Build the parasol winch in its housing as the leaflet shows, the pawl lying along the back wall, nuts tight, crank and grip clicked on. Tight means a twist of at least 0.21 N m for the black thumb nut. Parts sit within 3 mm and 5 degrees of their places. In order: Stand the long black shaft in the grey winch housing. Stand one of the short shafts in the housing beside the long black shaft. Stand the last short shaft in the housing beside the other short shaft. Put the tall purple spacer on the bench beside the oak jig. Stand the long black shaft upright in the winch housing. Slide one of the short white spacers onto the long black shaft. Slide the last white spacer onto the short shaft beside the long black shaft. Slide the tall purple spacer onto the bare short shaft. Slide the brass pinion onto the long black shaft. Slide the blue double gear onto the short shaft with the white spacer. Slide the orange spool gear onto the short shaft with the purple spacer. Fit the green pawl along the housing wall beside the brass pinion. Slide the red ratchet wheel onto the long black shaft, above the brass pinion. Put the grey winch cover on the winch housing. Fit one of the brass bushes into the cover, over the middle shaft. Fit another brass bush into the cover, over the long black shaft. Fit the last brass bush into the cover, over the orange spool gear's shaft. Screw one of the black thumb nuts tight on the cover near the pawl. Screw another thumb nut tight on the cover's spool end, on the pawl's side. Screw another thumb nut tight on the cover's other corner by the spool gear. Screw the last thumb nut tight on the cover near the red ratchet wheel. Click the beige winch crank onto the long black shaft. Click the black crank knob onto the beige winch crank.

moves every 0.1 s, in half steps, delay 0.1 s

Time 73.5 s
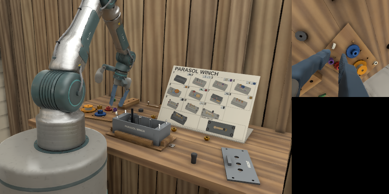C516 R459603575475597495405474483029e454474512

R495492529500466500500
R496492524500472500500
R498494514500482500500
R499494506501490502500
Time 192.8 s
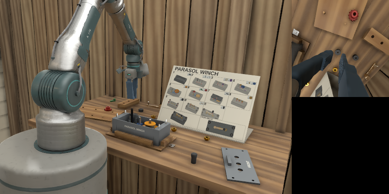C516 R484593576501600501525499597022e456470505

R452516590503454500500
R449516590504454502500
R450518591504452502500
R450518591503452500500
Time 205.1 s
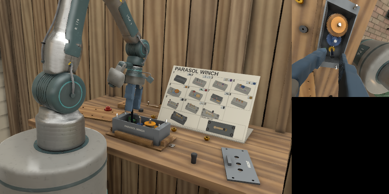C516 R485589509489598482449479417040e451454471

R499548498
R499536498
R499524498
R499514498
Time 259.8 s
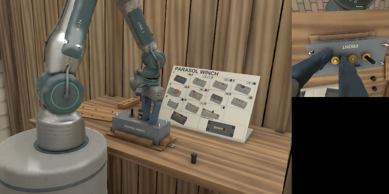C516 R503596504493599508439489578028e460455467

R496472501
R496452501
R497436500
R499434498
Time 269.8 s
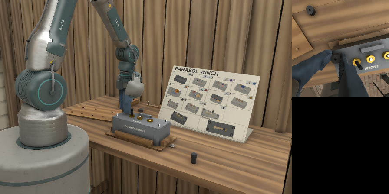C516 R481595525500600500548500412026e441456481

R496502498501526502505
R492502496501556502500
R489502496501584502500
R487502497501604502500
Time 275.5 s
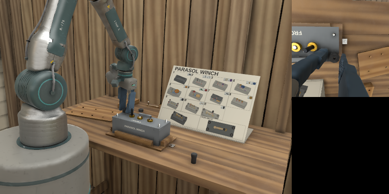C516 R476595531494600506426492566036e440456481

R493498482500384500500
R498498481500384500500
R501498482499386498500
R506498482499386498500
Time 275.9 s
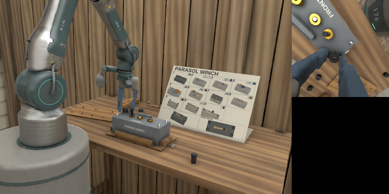C516 R475595527491600499401491486036e441457482

R507498484499386498500
R513498487499386498500
R514498492499386498500
R515498493499386498500
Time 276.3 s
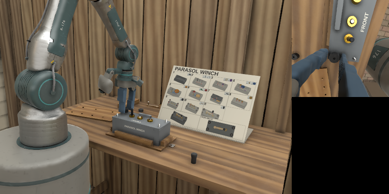C516 R477595524495600493446492416036e441457482

R515498496499386498500
R513498500499398498500
R509498505499418498500
R505498506500446500486
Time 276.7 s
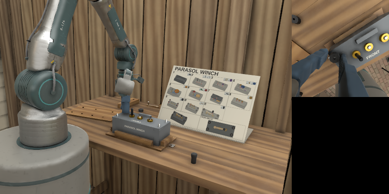C516 R480595524502600492526491404036e440457482

R501498502500476500500
hold
hold
hold
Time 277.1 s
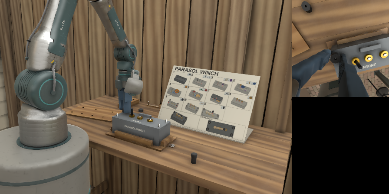C516 R481595525504600492549491413026e440457483

hold
R497498497500514500495
R495498497500540500500
R490498498500568500500
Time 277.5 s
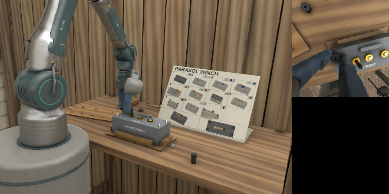C516 R481595525504600492545491411026e440457483

R487498497501592502500
R484498500503606500500
R486498501500610500500
R487498506501610502500
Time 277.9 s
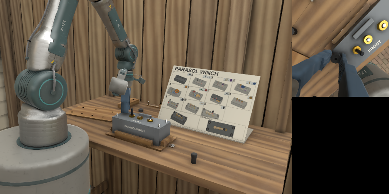C516 R479595524499600491483491402026e441457483

R488498507501610502500
R489498509501610502500
R492498512501610502500
R494498512501612502500
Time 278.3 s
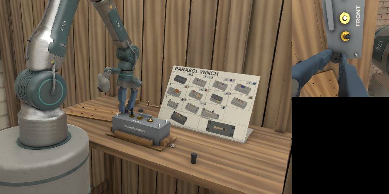C516 R476595526493600495416491446026e441457483

R497498513501612502500
R500498513501610502500
R503498513503610500500
R506498511503610500500
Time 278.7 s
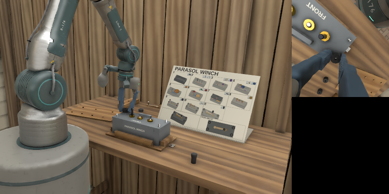C516 R476595529492600502404491527026e441457482

R508498509501610502500
R509498508500612500500
R511498504502612499500
R511498501503610500500
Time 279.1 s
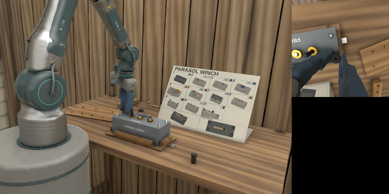C516 R478595531496600507456492589026e441456481

R512498498503610500500
R510498497500610500500
R511498494500610500500
R509498492502612499500
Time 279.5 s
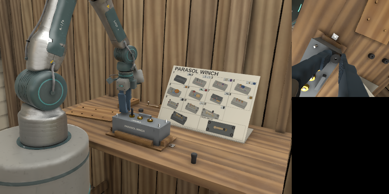C516 R481595531503600508536492593026e440456481

R507498489502612499500
R506498488500612500500
R503498487500612500500
R500498487502600499500
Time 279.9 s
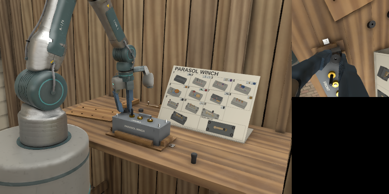C516 R483595529508600503593492535026e439456481

R498498488500580500500
R498498494500552500500
R497498497500524500500
hold
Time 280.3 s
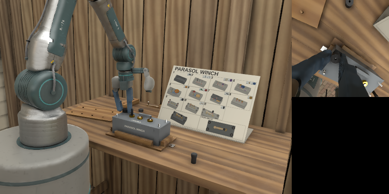C516 R483595527508600498597491477026e439456482

hold
R499498498500500500510
hold
hold
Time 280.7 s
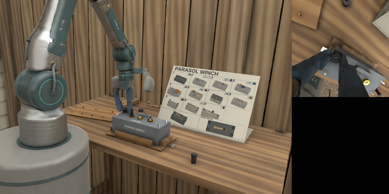C516 R483595527508600498596491474028e439456482

hold
R498498501500494500500
R503496503500472500500
R505496506500446500500
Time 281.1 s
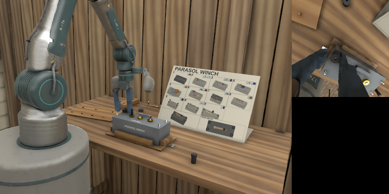C516 R483595527508600498597491475036e440456482

R502498509500418500500
R497498513500396500500
R493498513502388499500
R490498513502386499500
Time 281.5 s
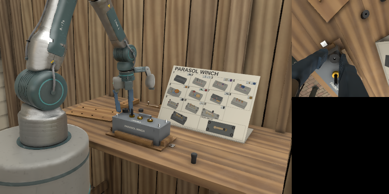C516 R483595529508600502594492532036e440456482

R488498510500386500500
R485496510500384500500
R484496505500384500500
R482498499500386500500
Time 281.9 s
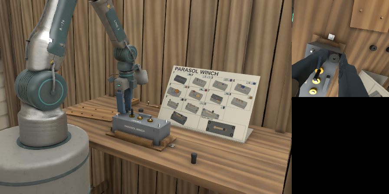C516 R481595532503600507537492592036e440456481

R482498497500386500500
R482498494501386502500
R484498490501384502500
R486498486500384500500
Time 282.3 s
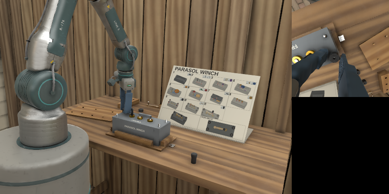C516 R477595532496600508454492589036e440456481

R487498484499386498500
R492498483500386500500
R496498483498386501500
R501500482497386500500
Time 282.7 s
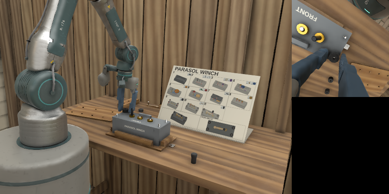C516 R475595529492600502403492522036e441457482

R503500482499386498500
R505498483500386500500
R507496484500386500500
R513498487499386498500
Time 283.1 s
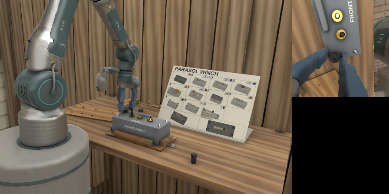C516 R476595525493600495420491441036e441457482

R515498490499386498500
R516498495499386498500
R516498497499386498500
R514498502499388498500
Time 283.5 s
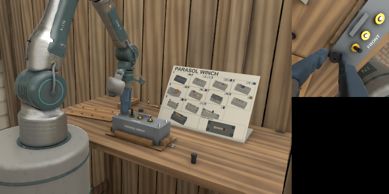C516 R479595523499600491493491401036e441457483

R509498505502406499500
R505498506502432499486
R503498503499464498500
R501498502499488498500
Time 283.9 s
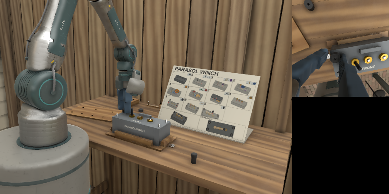C516 R481595525505600493558492419034e440457482

hold
R499498498502506499500
R496498498502528499495
R493498498501554502500
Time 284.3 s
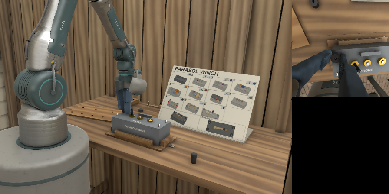C516 R482595525506600493562491422026e440457483

R489498496501584502500
R487498497501604502500
R484498500500614500500
R484498503501614502500
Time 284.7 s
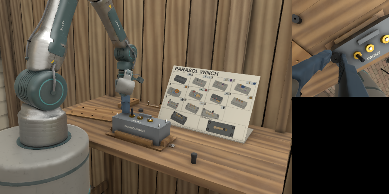C516 R480595524501600491509491401026e441457483

R485498504501614502500
R488498507501614502500
R489498509501614502500
R492498512501614502500
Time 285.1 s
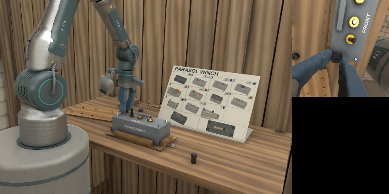C516 R477595525494600493431491428026e441457483

R494498512501616502500
R497498513501616502500
R500498513501614502500
R502498512503614500500
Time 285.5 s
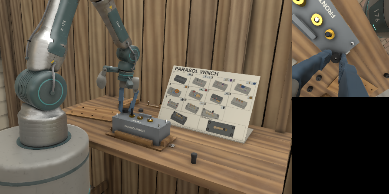C516 R476595528491600500401491507026e442457482

R506498511503614500500
R508498509501614502500
R508498507501614502500
R511498504502614499500
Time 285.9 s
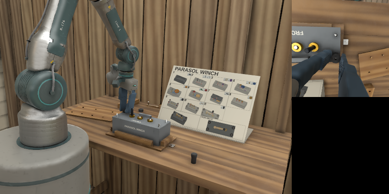C516 R477595531495600506440492580026e441457481

R511498501502614499500
R512496498503614500500
R512496496503614500500
R509498492500616500500
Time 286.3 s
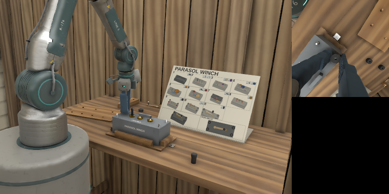C516 R480595531502600508522492597026e440456481

R508498491500616500500
R507498489500614500500
R503498487500614500500
R502498486500612500500
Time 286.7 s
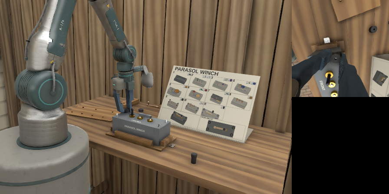C516 R483595529507600504588491547026e439456481

R498498488500594500500
R498498491500568500500
R496498495500538500500
hold
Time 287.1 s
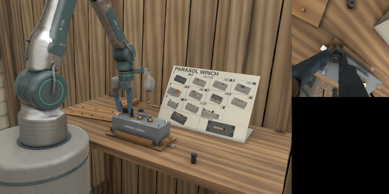C516 R483595527509600498598491480026e439456482

hold
hold
R497496500500500500510
hold
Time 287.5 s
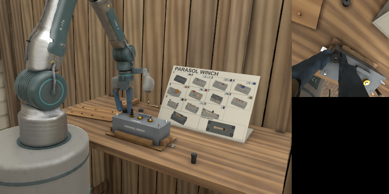C516 R483595527509600498596491474026e439456482

hold
R497498500
R500498503500484500500
R504496505500458500500
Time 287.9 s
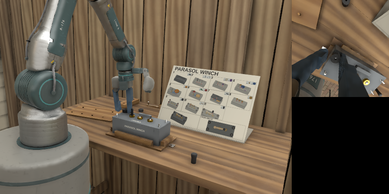C516 R483595527509600498596491475036e439456482

R505496509500430500500
R502498512500404500500
R496498514500390500500
R490498513500386500500
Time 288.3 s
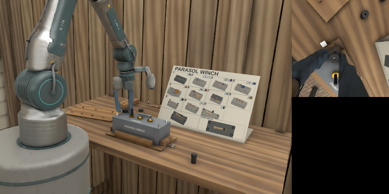C516 R484595529508600502594491532036e440456482

R486498511500384500500
R486498508502384499500
R484498505502384499500
R483498504500384500500
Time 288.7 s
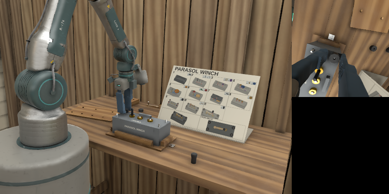C516 R481595532504600508537491593036e440456481

R482498499500384500500
R481498495500384500500
R482496491500384500500
R486496488498386501500
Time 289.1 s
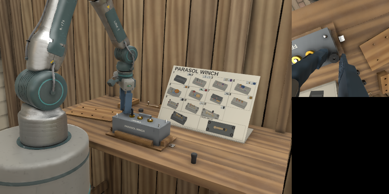C516 R477595532497600508453492588036e440456481

R489498486498386501500
R492500483500384500500
R493500482500384500500
R497498480498386501500
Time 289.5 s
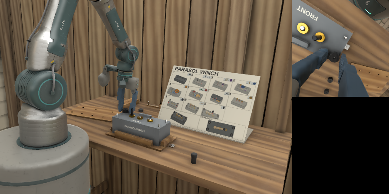C516 R475595529492600502403492521036e441457482

R501498482497386500500
R506498482499384498500
R507498484500384500500
R512498486500386500500
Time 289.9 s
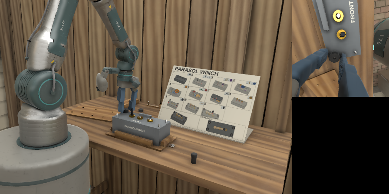C516 R476595525493600495421491439036e441457482

R515498490499386498500
R515498493499384498500
R516498497499384498500
R516498500499386498500
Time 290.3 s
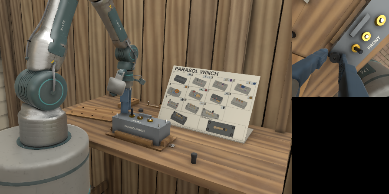C516 R479595523499600491496491400036e441457483

R513498503500398497500
R508498507502418499500
R502498506500446500486
hold
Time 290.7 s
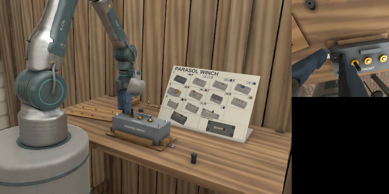C516 R482595525505600493561492421036e440457482

R499498498500496500500
hold
hold
hold
R497498497502514499495
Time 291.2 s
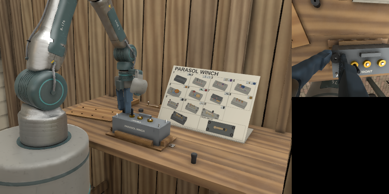C516 R482595525505600493565491425026e440457483

R495498497502540499500
R491498495500568500500
R488498494501594502500
R485498497501610502500
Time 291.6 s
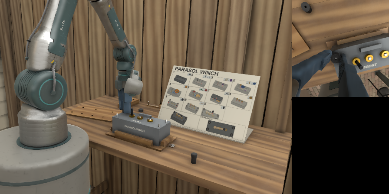C516 R481595525504600492541491409026e440457483

R484498500500614503500
R484498503501614502500
R487498506501614502500
R488498507501614502500
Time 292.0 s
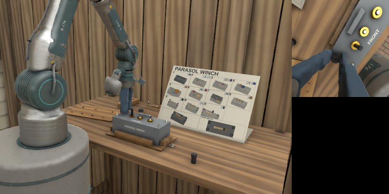C516 R478595525497600492460491409026e441457483

R490498510501614502500
R492498512501614502500
R494496512501614502500
R497496513501614502500
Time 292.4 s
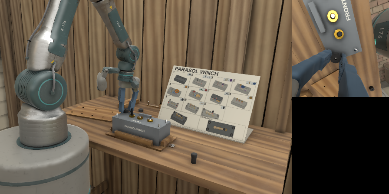C516 R476595527492600497405492471026e442457483

R500496513501614502500
R504496512503614500500
R506496511503614500500
R509496508500614500500
